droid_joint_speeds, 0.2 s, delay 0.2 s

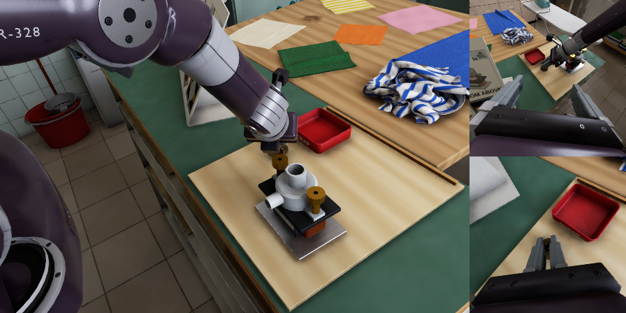R joints -4 20 75 52 91 22 61, 560 -70 933, 50 41 -77, 63 -78 -1, 14. L joints 15 -11 34 131 95 49 27, 389 103 1147, 54 -63 -56, -80 -60 -8, 94. Torso joints 784. Base. Camera 166 -499 1393, 42 64 -65, 76 -63 -14

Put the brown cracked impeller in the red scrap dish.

[0.11, 0.64, -0.97, 0.06, -0.68, 0.10, 0.65, 1.00, 0.00, 0.00, 0.00, 0.00, 0.00, 0.00, 0.00, 0.00, 0.000, 0.000, 0.000, 0.00]
